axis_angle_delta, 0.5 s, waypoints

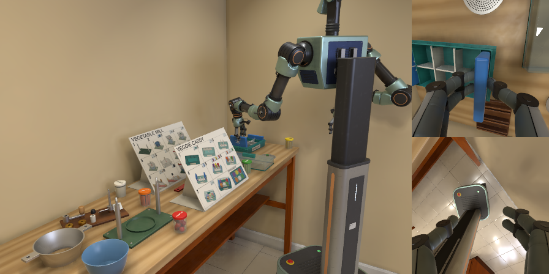R 193 -246 1017, 3 12 -99, -11 -99 -12, 71, tips 0 -45 145, 12 44 146, -12 44 147. L 538 226 971, 11 -22 -97, -43 87 -25, 13, tips 0 16 145, 12 -14 146, -12 -14 146. Base. Camera -1180 1320 1520, 87 -43 -26, -45 -89 -3

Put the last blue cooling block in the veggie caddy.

right position: 0.0 0.0 0.0; rotation: -0.99 0.05 0.14 0.1; gripper: 7.1; thumb: 0.0 -0.1 0.0; index: 0.0 0.0 0.0; middle: 0.0 0.0 0.0
left position: 0.2 -0.3 -1.2; rotation: 0.91 0.40 -0.01 4.6; gripper: 0.0; thumb: 0.0 -2.7 -1.5; index: 0.0 2.0 -0.9; middle: 0.0 2.1 -1.0
base: 0.0 0.0 0.0
